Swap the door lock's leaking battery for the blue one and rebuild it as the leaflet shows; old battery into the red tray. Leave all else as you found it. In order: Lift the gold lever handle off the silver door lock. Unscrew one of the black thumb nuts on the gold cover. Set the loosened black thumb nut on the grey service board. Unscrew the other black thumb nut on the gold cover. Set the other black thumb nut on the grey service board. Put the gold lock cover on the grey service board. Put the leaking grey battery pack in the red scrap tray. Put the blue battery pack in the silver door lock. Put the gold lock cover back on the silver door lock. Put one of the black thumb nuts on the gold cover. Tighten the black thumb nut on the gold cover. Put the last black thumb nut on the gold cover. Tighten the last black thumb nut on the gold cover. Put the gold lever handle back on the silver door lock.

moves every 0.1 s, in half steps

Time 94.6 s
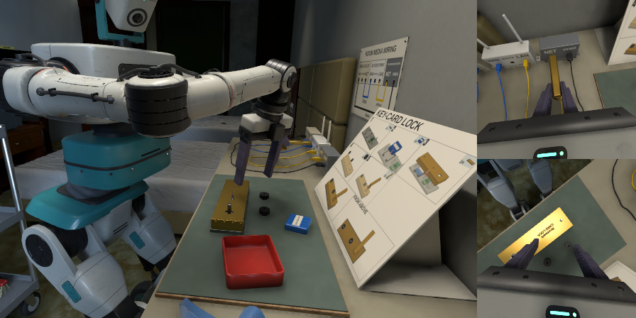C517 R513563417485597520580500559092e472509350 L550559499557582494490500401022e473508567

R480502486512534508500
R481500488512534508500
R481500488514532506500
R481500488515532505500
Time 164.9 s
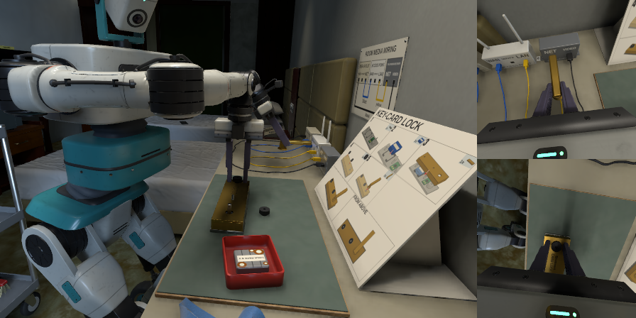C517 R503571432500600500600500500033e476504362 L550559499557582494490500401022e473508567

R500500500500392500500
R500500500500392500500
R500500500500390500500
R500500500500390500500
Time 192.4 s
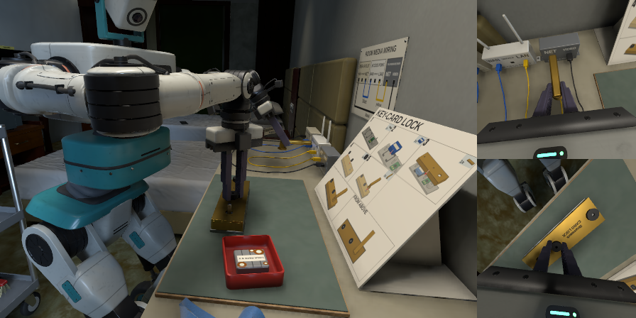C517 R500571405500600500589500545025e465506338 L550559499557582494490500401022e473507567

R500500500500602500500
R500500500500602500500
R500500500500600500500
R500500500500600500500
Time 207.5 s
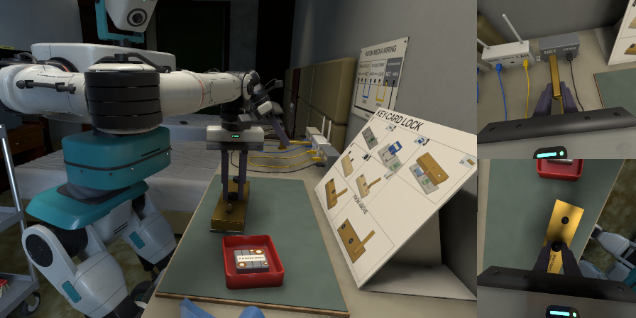C517 R500571405500600500400500494026e465505338 L550559499557582494490500401022e473507567

hold
R500500500500504500510
hold
hold
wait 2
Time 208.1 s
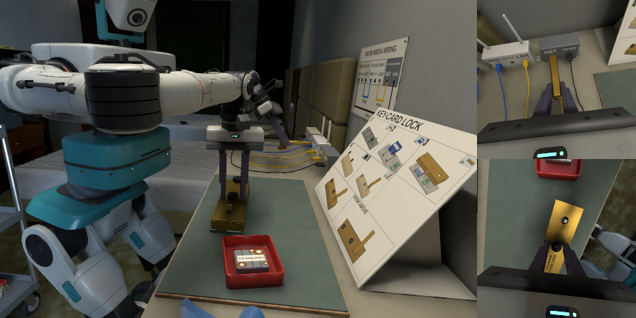C517 R500571405500600500400500495036e465505338 L550559499557582494490500401022e473507567

hold
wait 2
R500478500500490500500
R499456496500480500500 L499500496
R497450484496472498500 L490498477
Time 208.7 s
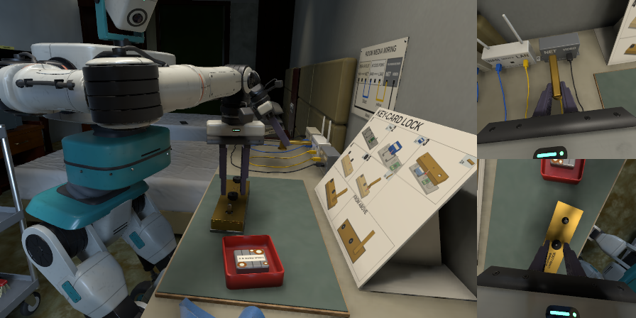C517 R500566404500600500401500488036e465503338 L550559498557582494490500400022e474507567

R496454469493466498500 L479498452
R494468452490464498500 L469496429
R494480439486466496500 L462496413e576466453
R492488434485466495500 L459498406e589460434
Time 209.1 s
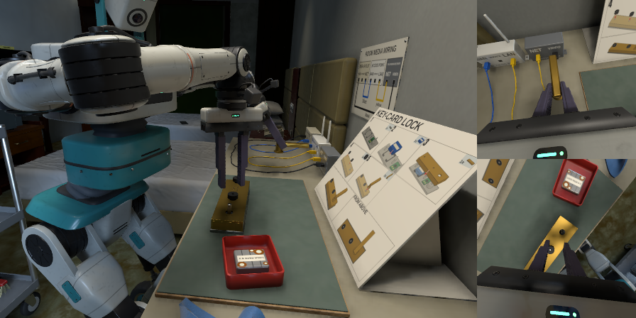C517 R499559394503600493407500462036e461498334 L543558484557582494490500400022e486503560

R492488434486466494500 L459496403e591458422
R492488434488466492500 L457498401e589462405
R494488433488466492500 L459496403e581464396
R492488434488466492500 L457498404e570466384
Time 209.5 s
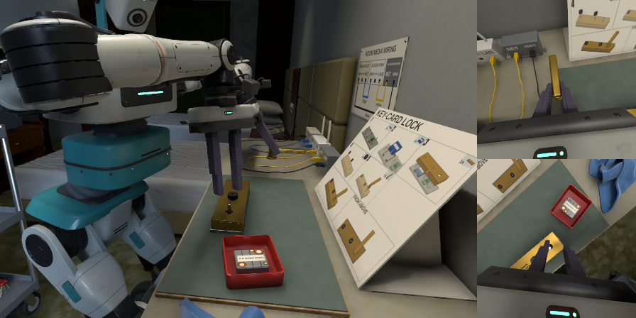C517 R498556380512598485421501439036e452496325 L534558462557582495490500400022e506494540

R492488434486466491500 L459498403
R492488434488466489500e437496457 L459498403
R494488436491466490500e429500456 L459496403
R494488436492466488500e420504459 L456496403
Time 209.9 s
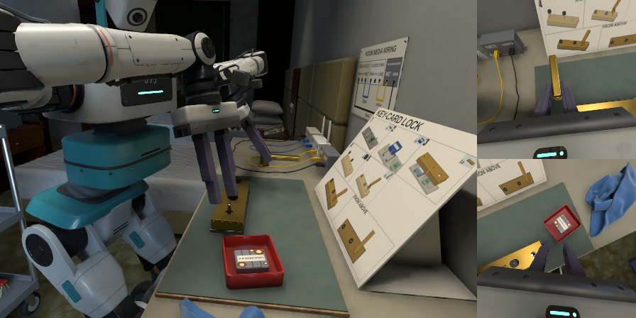C517 R496553365525595482440500420036e438496315 L525557440557582495490500400022e518488512

R492488434491464487500 L456498403
R492488434491464487500 L459496403
R492488434494466487500 L459496403
R492488434494466487500 L457496404e481496391
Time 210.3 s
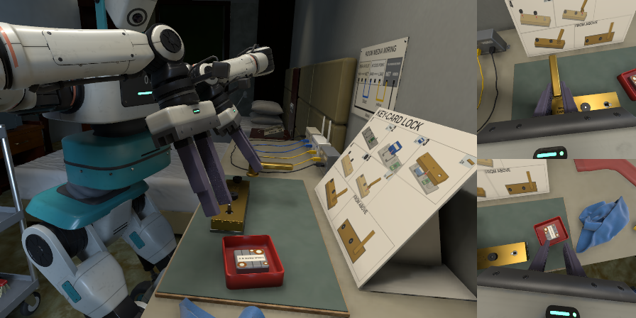C517 R495551351539591485464500407036e417499307 L516557419557582495490500400022e518488484

R492488434495466486500 L457496404e472496396
R492488437495466486500 L459496403e466500402
R492488440496468487500 L460498404
R496490450498474489500 L465504416
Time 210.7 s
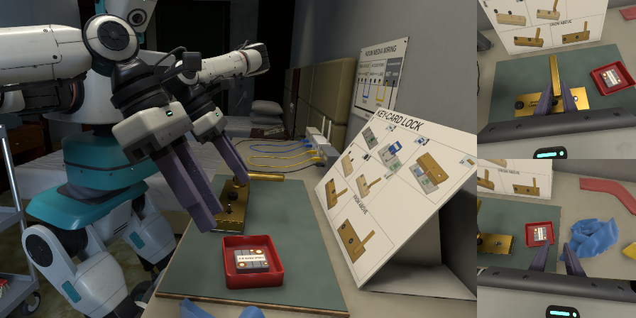C517 R493548337551586494489500401036e394504305 L507556397557582495491501400022e511488461

R496492463500480492500 L471512432
R497496481499488496500 L484514461
L495512488
R501500501
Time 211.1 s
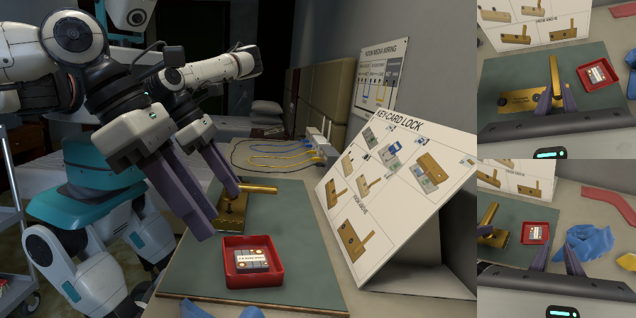C517 R493547331555583499499500400036e386505306 L503559388557582494490500400022e506490452

L501502501
hold
L501500501
L501500501
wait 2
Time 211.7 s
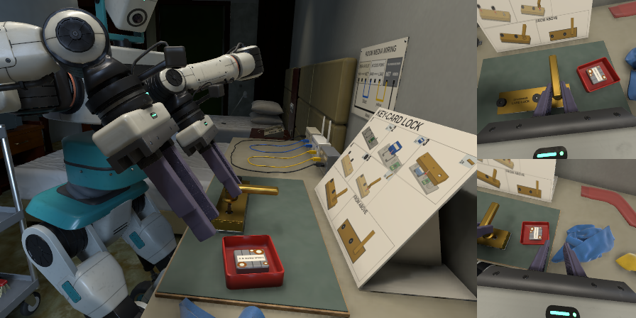C517 R493547332555584499498500400036e387505306 L503559388557582494490500401022e507490453

L500508500
L500514500
L500514500
L500512500
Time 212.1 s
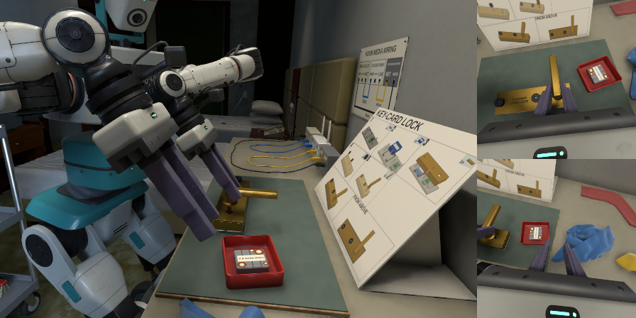C517 R493547332555584499498500400036e387505306 L503562388557582494490500401022e507491453

L500512500
L500512500
L500514500
L500514500
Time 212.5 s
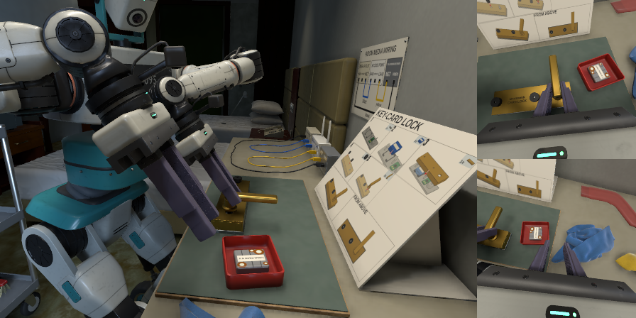C517 R493547332555584499498500400036e387505306 L503565388557582494490500401022e507493452

L500508500
hold
hold
L503508500
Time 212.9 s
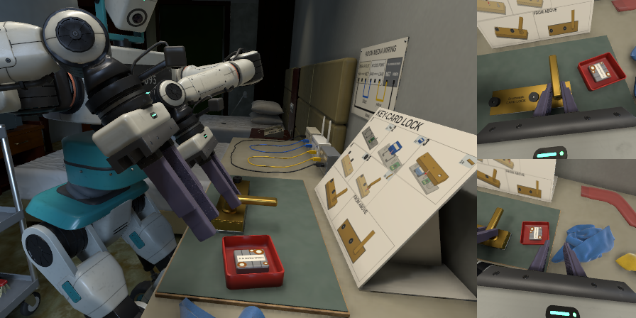C517 R493547332555584499498500400036e387505306 L503566388557582494490500401022e507494452

L503518500
L506518500
L507526499
L508528500
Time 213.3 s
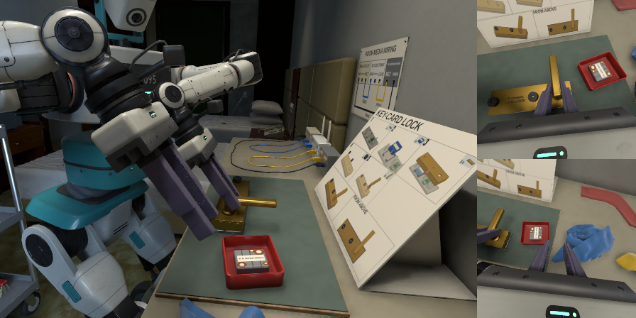C517 R492547332555583499498499400036e387505306 L503567388557582494490500401022e507494452

L510534499
hold
hold
hold
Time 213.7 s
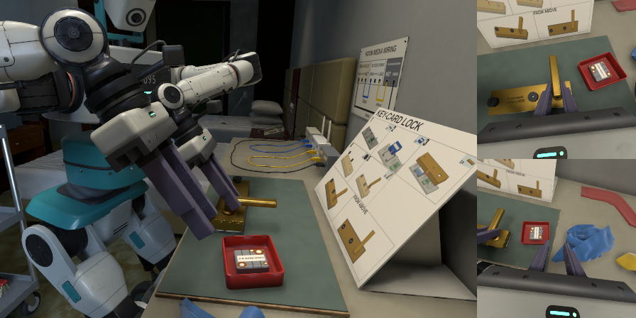C517 R492547332555583498498499400036e387505306 L503567388558581494490500400022e507495451

L506514500
L501498501
L501496501
L500494500
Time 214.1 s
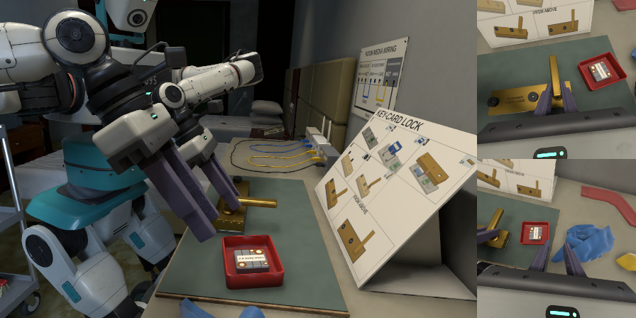C517 R493547331555584499498500400036e387505306 L503567388557582494490500400022e507494452

hold
hold
L500496500500500500521
hold
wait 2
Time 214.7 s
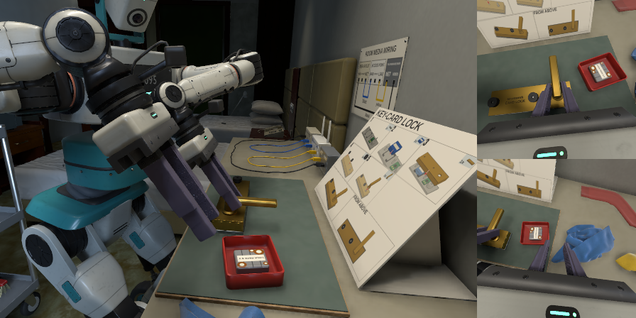C517 R493547332555584499498500400036e387505306 L503566388557582494490499400036e507494452

hold
hold
L499498501
L493482501
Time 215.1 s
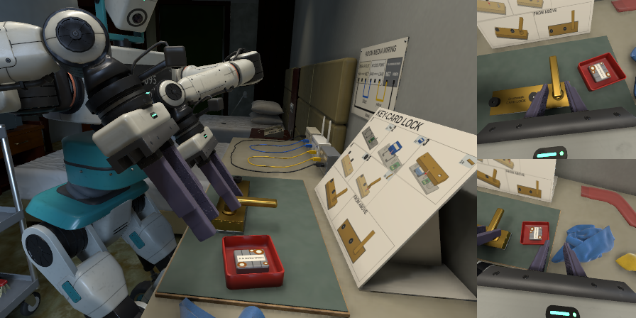C517 R493547332555584499498500400036e387505306 L503565388557582494490500400043e507494452

L488462505
L489452518
L497448532e504454526
L507454553e509438546
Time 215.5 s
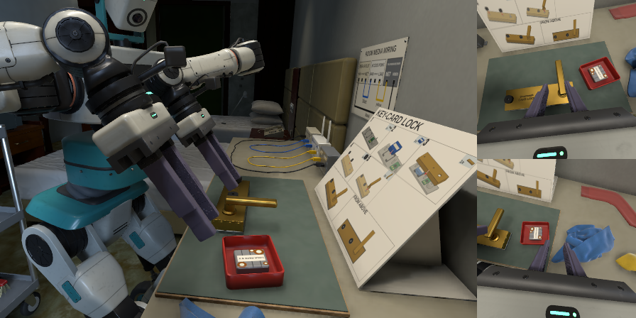C517 R493547332555584499498500400036e387505306 L501554393557582494490499401043e507487455

L513460566e516450560
L517464573
L517464573e517464570
L514470560e505456560
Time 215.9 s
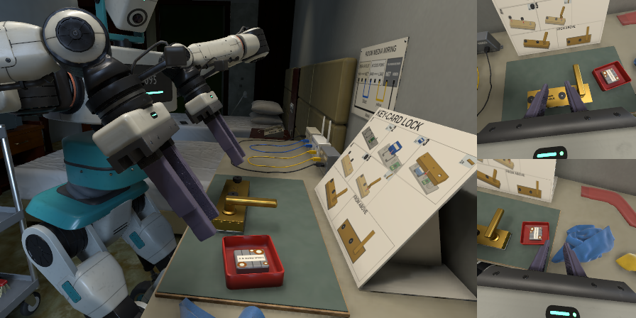C517 R493547332555584499498500400036e387505306 L505546409557582493490499401043e511477470

L509480540e500468543
L506490522503500500500
hold
hold
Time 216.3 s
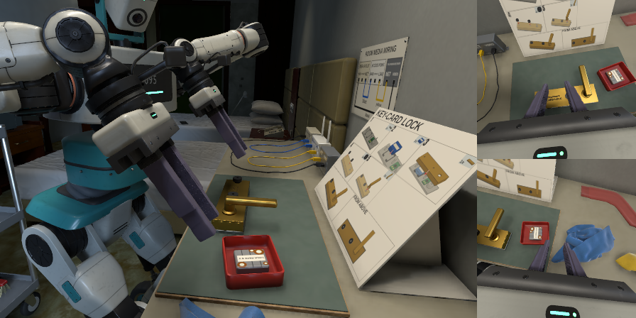C517 R493547332555584499498500400036e387505306 L506544413557582494489500401043e511473476

hold
hold
hold
hold
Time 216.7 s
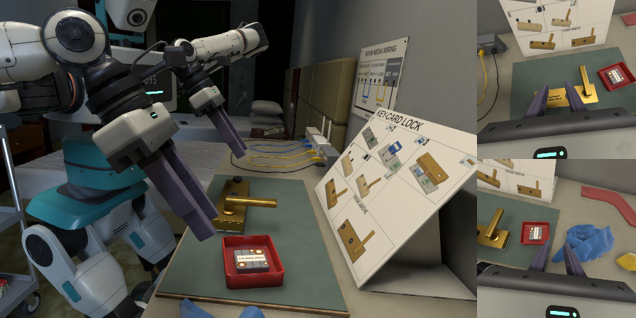C517 R493547332555584499498500400036e387505306 L506544413557582494490500401043e511473476

hold
hold
hold
hold
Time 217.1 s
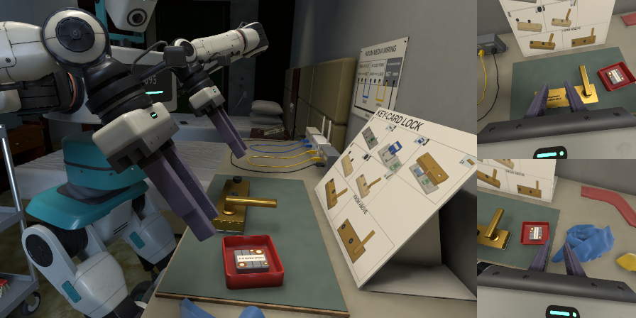C517 R493547332555584499498500400036e387505306 L506544413557582494490500401043e511473476

done
